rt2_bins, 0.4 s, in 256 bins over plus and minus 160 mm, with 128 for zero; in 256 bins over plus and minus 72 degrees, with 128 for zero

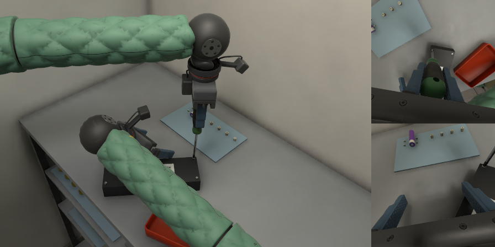R 825 -87 55, 61 -45 -66, -59 -81 1, 102. L 796 -203 194, 2 1 -100, -98 -19 -2, 31. Base. Camera 208 -237 698, 74 8 -67, 14 -99 4

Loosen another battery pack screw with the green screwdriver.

0 128 128 128 128 128 128 22 130 130 128 128 128 215 255 128 128 128
